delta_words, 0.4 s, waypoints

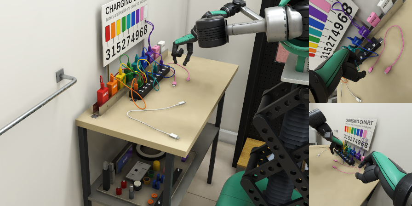R 284 582 1732, -31 78 -54, -90 -42 -10, 7, tips 15 31 124, 15 63 126, 6 44 74, -10 40 66, -21 39 60. L 137 644 1493, -10 97 -24, 92 0 -40, 14, tips 15 -26 124, 15 -67 125, 6 -44 74, -10 -40 66, -21 -39 60. Base. Camera 744, 2 50 87, 100 -4 0

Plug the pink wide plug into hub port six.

R right 0 close 1t500500500i499500500m500500500l500500500 L left 17 down 9 near 14 tipnear 10 ccw 12 tipleft 3 open 1t500500500i500500500m500500500r500500500l500501499 B500500500
